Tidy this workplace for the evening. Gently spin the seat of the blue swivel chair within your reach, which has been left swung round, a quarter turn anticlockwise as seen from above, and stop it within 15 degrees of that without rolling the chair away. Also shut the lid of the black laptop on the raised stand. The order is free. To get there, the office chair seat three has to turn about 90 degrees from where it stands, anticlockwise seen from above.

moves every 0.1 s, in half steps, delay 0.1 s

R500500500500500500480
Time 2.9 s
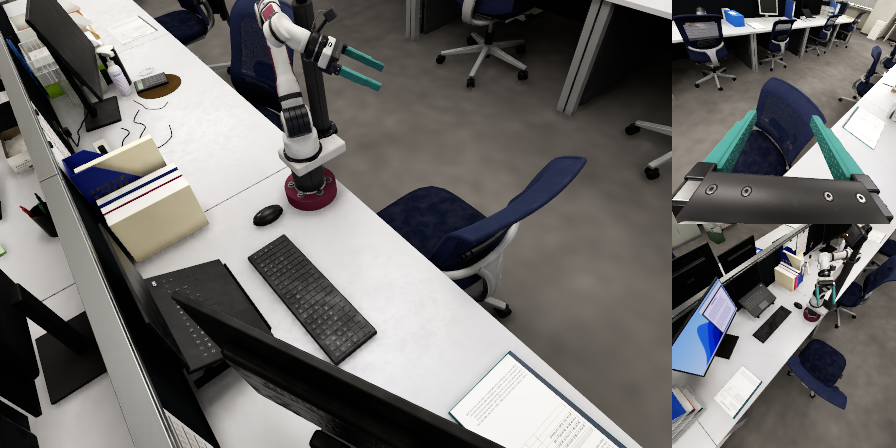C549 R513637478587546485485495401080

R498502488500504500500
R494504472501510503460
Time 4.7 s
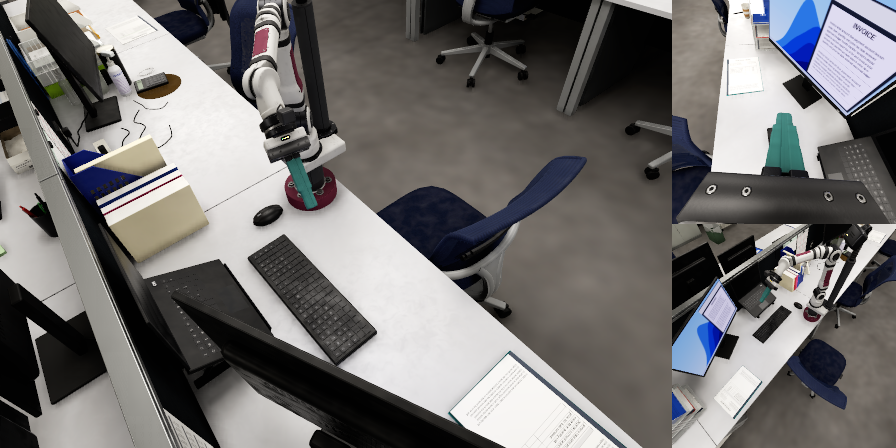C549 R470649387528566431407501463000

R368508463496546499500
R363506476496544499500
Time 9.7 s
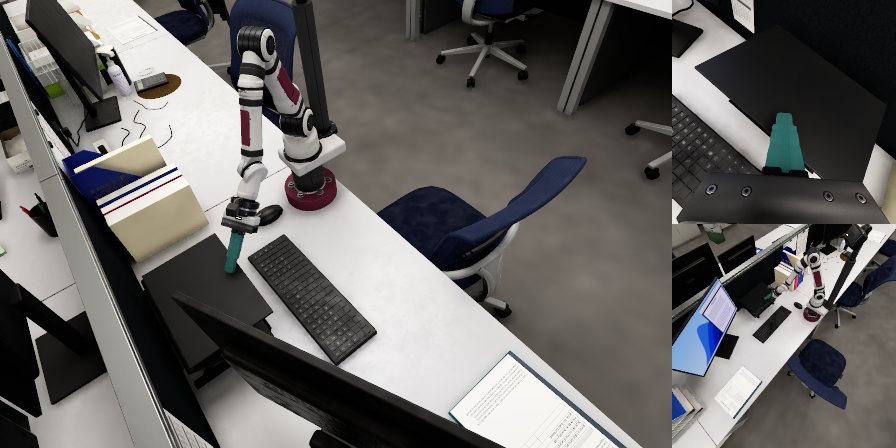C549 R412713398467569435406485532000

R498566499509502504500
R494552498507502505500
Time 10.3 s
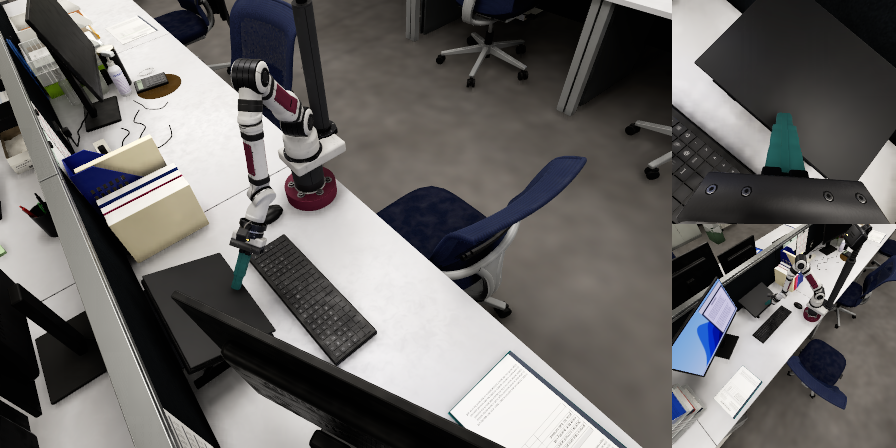C549 R410729397463571440408479532000

R497514497502502501500
R499510497
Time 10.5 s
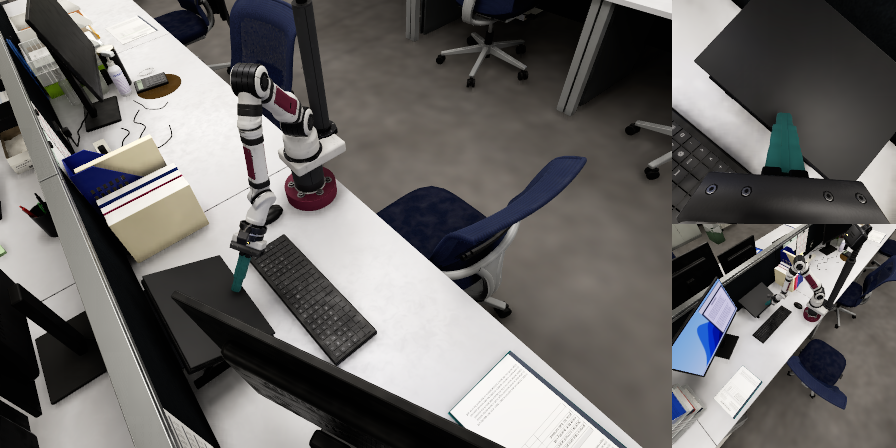C549 R410731397462571441408478532000

hold
R498504499500500500500
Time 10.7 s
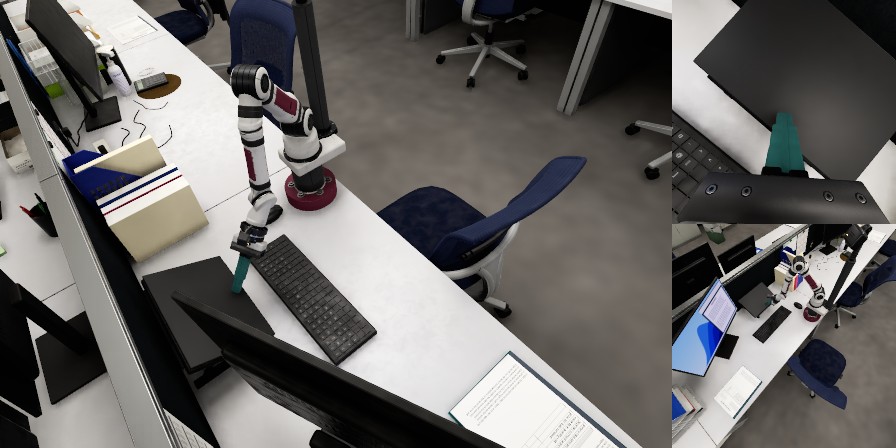C549 R410731397461571441408477533000

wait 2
R507498498500498500500
R520490497498496499500
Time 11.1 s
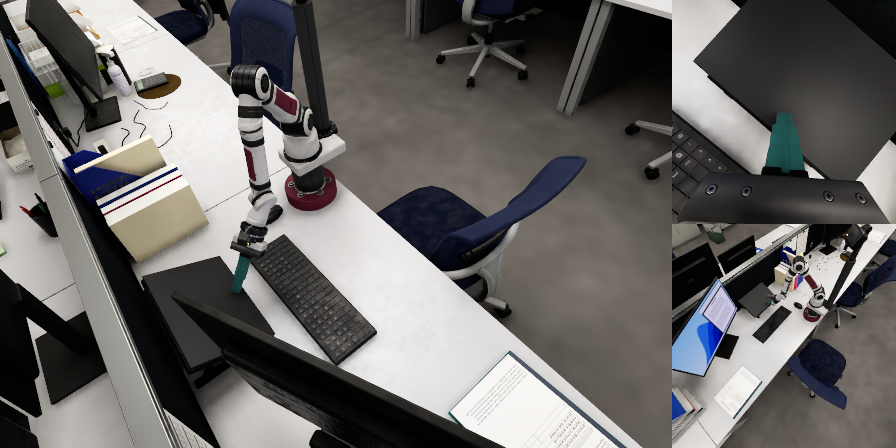C549 R410731397461571441408477533000

R541474495497492501500
R561460492496486500500
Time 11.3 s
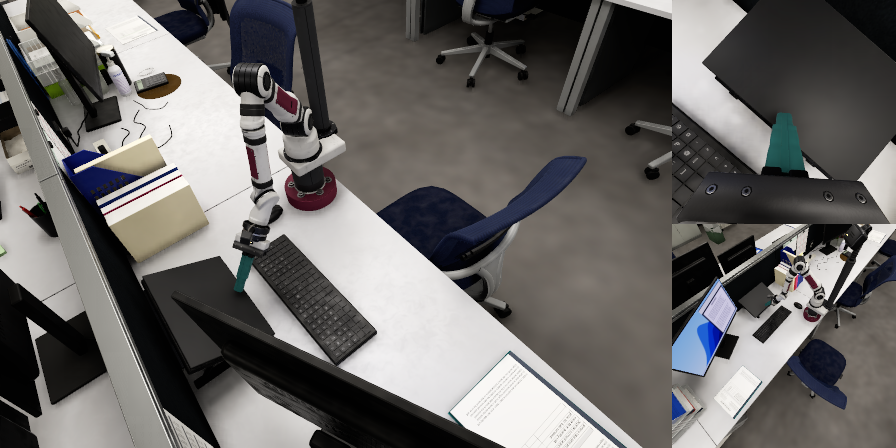C549 R413730397463570439408477531000

R583450492494482500500
R602446491494478500500
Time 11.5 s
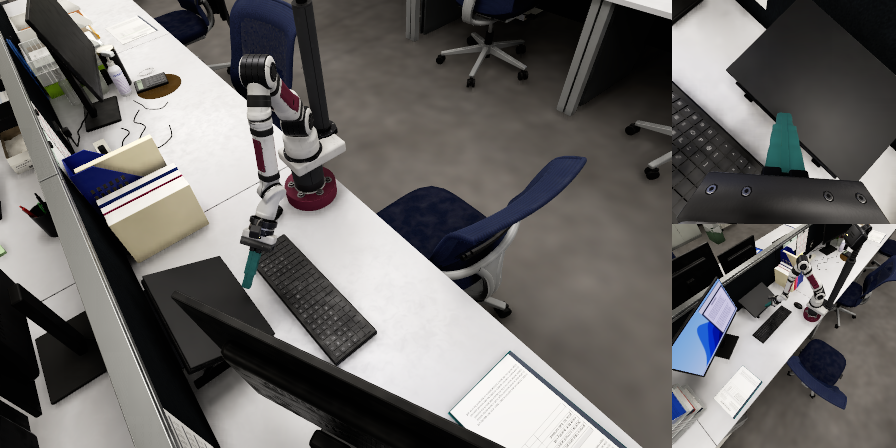C549 R421725396466569436406477526000

R615448492494476500500
R623452495492474499500
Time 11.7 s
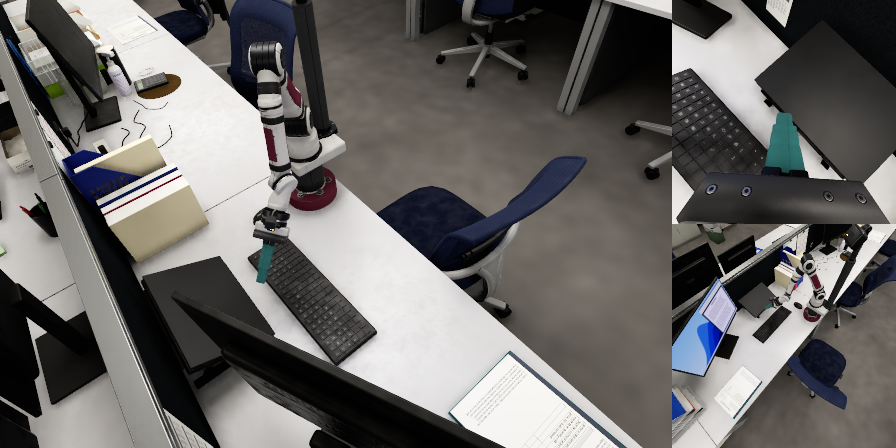C549 R432719395471567432404478519000

R626462498493472497500
R628472503494470498500
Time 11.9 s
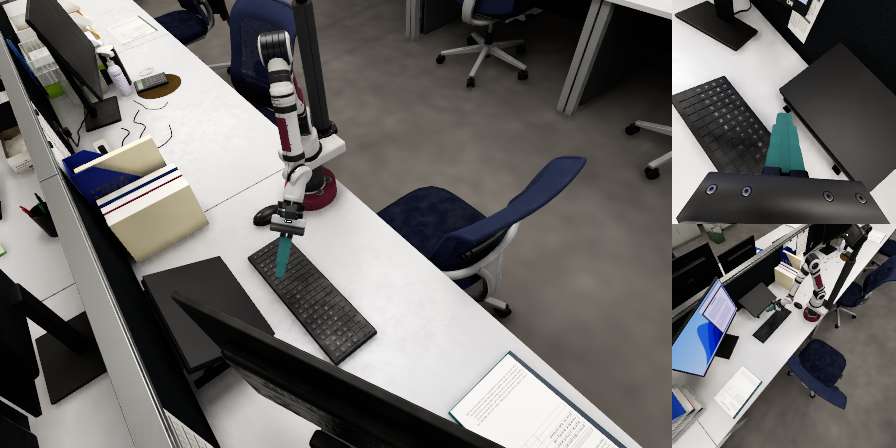C549 R446714395477565428403478511000

R632480509496470499500
R632490514497470497500
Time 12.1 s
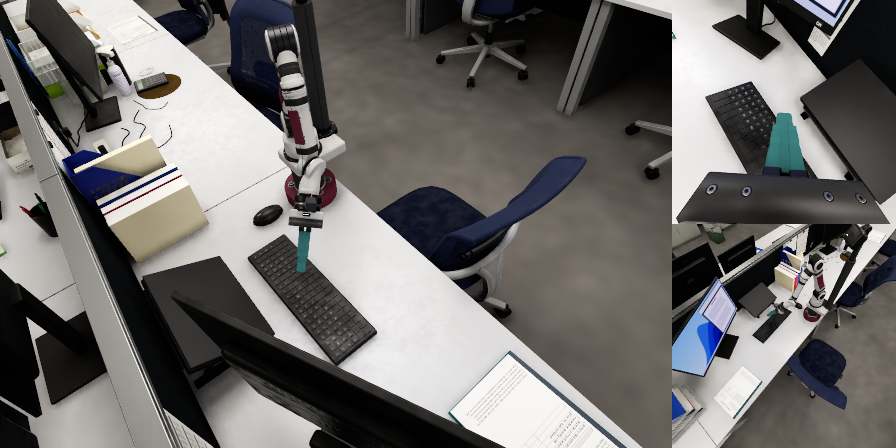C549 R460711396485564424402478501000

R631502518497470497500
R630512524499470497500
